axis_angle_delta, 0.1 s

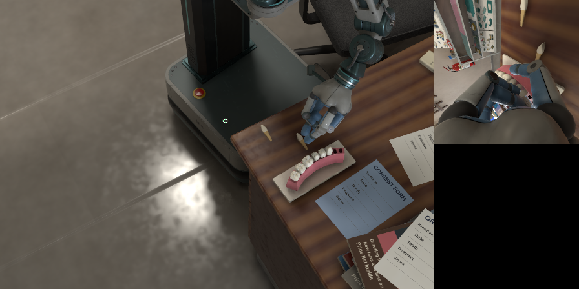R 525 -233 100, 9 -75 -65, 73 49 -47, 0, tips 0 22 128, 22 0 158, 0 -18 95, -22 0 158. Base. Camera 1132 -944 1737, -39 27 -88, 62 78 -3

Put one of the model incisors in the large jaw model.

position: -1.3 -0.4 -0.1; rotation: 0.15 -0.98 -0.10 9.5; thumb: 0.0 0.7 -0.7; index: 0.0 0.0 0.0; middle: 0.0 -0.5 0.1; ring: 0.0 0.0 0.0
